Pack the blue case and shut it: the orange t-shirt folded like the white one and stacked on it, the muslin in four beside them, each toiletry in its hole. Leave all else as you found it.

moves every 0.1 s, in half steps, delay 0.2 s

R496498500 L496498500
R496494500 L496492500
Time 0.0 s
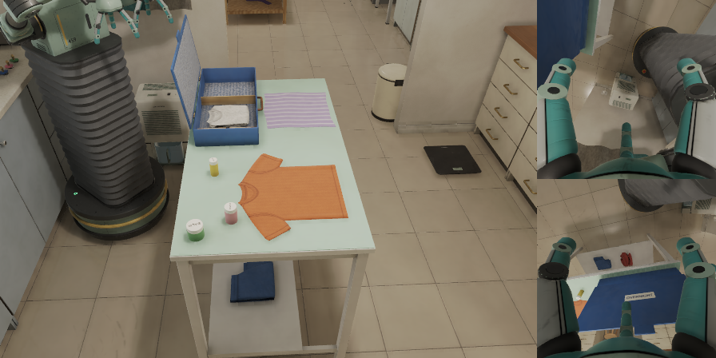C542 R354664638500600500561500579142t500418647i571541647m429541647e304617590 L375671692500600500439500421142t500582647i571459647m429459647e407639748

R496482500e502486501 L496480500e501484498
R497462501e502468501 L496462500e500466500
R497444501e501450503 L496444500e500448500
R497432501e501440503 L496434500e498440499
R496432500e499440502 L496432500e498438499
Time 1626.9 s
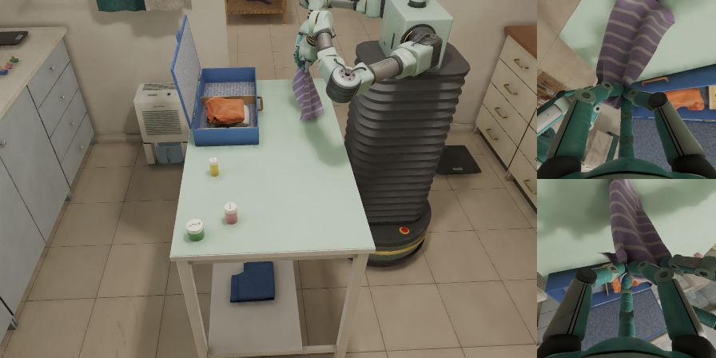C542 R532700659475589462465455418005t500489646i510505646m492504647e545668747 L531699639481589541498541409005t500502646i512492646m487492644e558669550

R475520510501498503500 L475518510500498500500
R476518509501498503500 L478520510501498498500
R476518509 L479520508
R477516507500498500500 L477518507
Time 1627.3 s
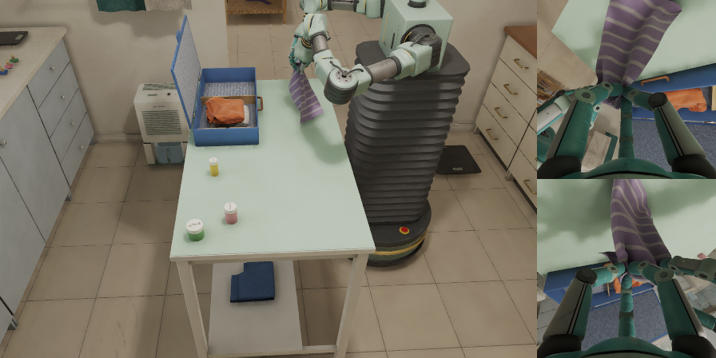C542 R527703660475589463466456417005t500489646i510505646m492504647e546672748 L526702641481589541499541409005t500502646i512492646m487492644e556671553

R478518505 L478518505502498501500
R478516505500496500500 L478516505500496500500
R481518504e504532498 L480516506
R481516504500496500500 L480516506501496498500
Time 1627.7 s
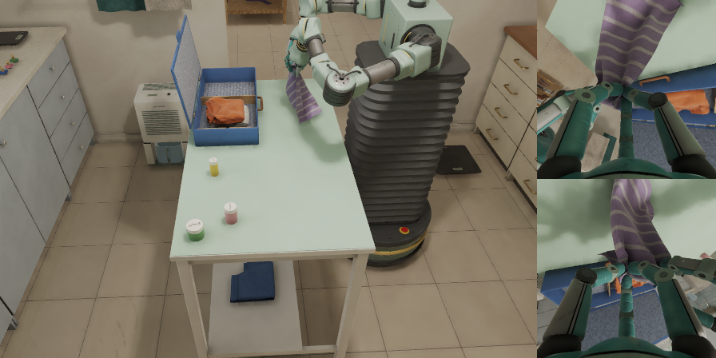C542 R523706662475589463467456417005t500489646i510505646m492504647e547676749 L522706642482589541501542409005t500502646i512492646m487492644e555674555

R481516504 L482516506
R481514504500496500500 L482516503501496498500
R482514503 L482514503501496498500
R483514504500496500500 L483514504
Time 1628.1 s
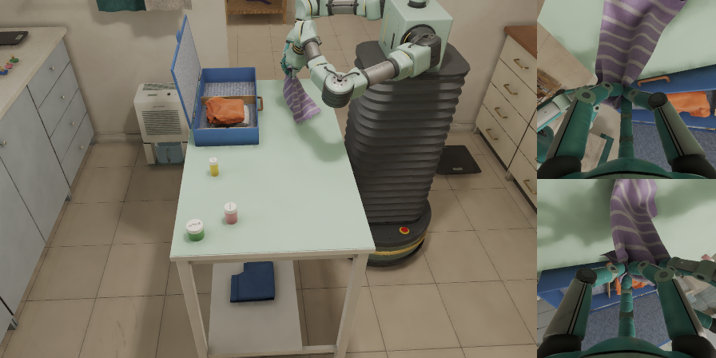C542 R520710662476589462468456416005t500489646i510505646m492504647e547680749 L519709643482589541503542409005t500502646i512492646m487492644e555677557

R485514502 L483514504499498497500
R485512502500496500500 L486514503499498497500
R485512502 L486514503
R485512502 L487512501501496498500e498518511
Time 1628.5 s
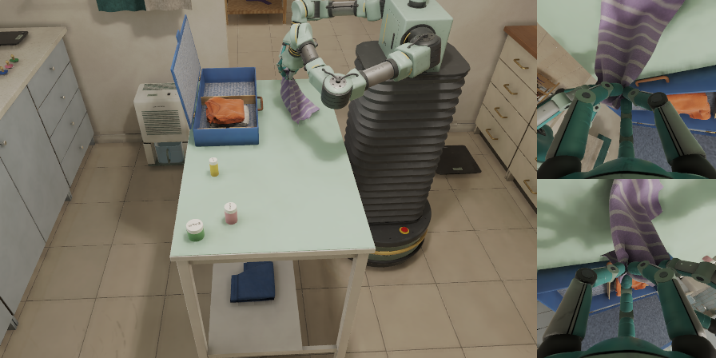C542 R517712663477589462470456415005t500489646i510505646m492504647e548683749 L515711643482590541505542409005t500502646i512492646m487492644e554679558

R486510503500498500500 L487512501e498518511
R487510501501498498500 L487510501e498516511
R487508501501496498500 L487510501500498500500e497514512
R488510500 L489508503e497514512
